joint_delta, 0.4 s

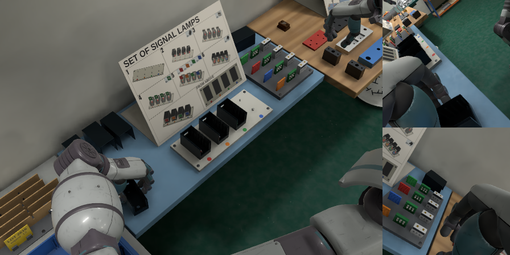R joints 65 99 -47 134 61 -51 51, 540 -429 189, 0 1 -100, 100 -1 0, 27, tips 22 34 153, 29 81 154, 6 81 154. L joints 101 67 -88 92 121 -70 -86, 643 372 56, 1 0 -100, 19 98 0, 43, tips 21 -26 153, 30 -88 154, 6 -89 154. Torso joints 440. Base. Camera 62 722 1173, 44 -44 -78, -71 -71 0

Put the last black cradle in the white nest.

R499499499500499500500500t500500500i500500500m500500500 L547515517527509457544485t501488498i500508498m500504499 B500500500
